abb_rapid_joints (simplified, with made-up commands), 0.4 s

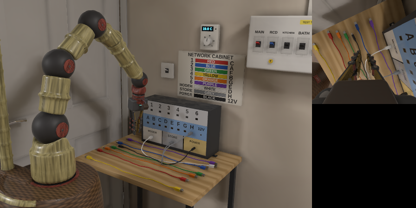R joints 2 14 27 94 13 41 -76, 611 26 120, 8 14 -99, 90 -43 1, 20. Torso joints 173. Camera -710 -880 678, 83 49 -25, 51 -86 1
MoveAbsJ [1.5,14.2,27.3,93.8,12.8,40.9,-75.5], v10, fine, tool0;
g_MoveTo 19.7;
Set_torso [173.1];

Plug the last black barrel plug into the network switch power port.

MoveAbsJ [-4.5,16.7,28.8,92.3,14.2,40.3,-87.6], v200, fine, tool0;
